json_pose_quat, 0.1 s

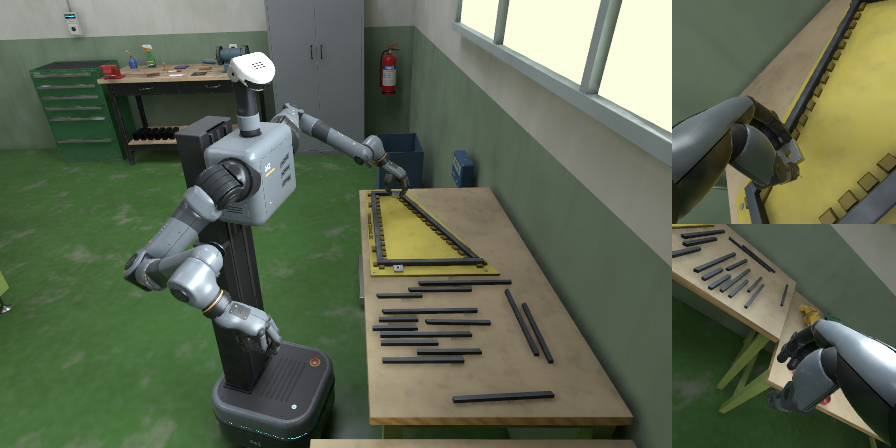R 300 -518 176, 5 2 -100, 98 18 5, 41, tips 17 18 124, 26 76 125, 6 76 125, -13 41 66. L 405 506 79, 2 0 -100, -100 -9 -2, 28, tips 16 -23 124, 25 -67 125, 6 -67 125, -13 -42 57. Base. Camera 713 -1133 909, -29 81 -51, 95 31 -4
{"right": {"position": [0.300, -0.518, 0.176], "rotation": [0.015, 0.640, 0.768, 0.023], "gripper": 0.041, "thumb": [0.017, 0.018, 0.124], "index": [0.026, 0.076, 0.125], "middle": [0.006, 0.076, 0.125], "ring": [-0.013, 0.041, 0.066]}, "left": {"position": [0.405, 0.506, 0.079], "rotation": [0.005, -0.739, 0.673, -0.006], "gripper": 0.028, "thumb": [0.016, -0.023, 0.124], "index": [0.025, -0.067, 0.125], "middle": [0.006, -0.067, 0.125], "ring": [-0.013, -0.042, 0.057]}, "base": [0.000, 0.000, 0.000]}

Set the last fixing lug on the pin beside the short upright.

{"right": {"position": [0.300, -0.518, 0.177], "gripper": 0.042, "thumb": [0.016, 0.017, 0.123]}, "left": {"position": [0.375, 0.562, 0.079], "rotation": [0.009, -0.766, 0.643, -0.003], "gripper": 0.013, "thumb": [0.017, -0.034, 0.122], "index": [0.025, -0.063, 0.123], "middle": [0.006, -0.063, 0.123], "ring": [-0.013, -0.042, 0.058]}}
